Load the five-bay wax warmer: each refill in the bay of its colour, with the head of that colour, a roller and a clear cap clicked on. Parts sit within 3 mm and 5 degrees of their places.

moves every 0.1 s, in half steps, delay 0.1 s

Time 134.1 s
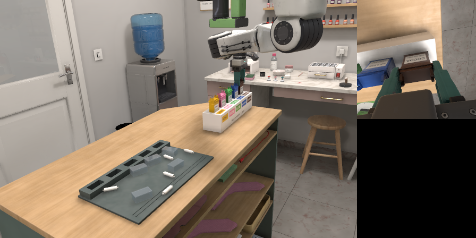C520 R575598633500600500554499584054e541538557

hold
R499506498
R499514498498500501510
R499512498498500501508
hold
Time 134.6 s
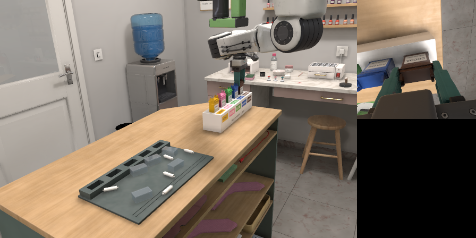C520 R575600633501600500554500584054e541539557

hold
hold
hold
hold
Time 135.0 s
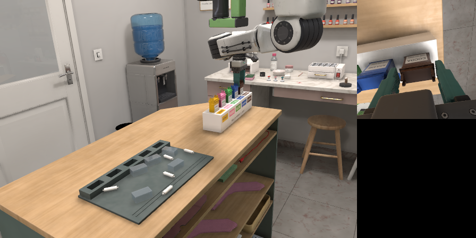C520 R574600633500600500554500584062e541539557

hold
R500500500
hold
R501500502
R503500501
hold
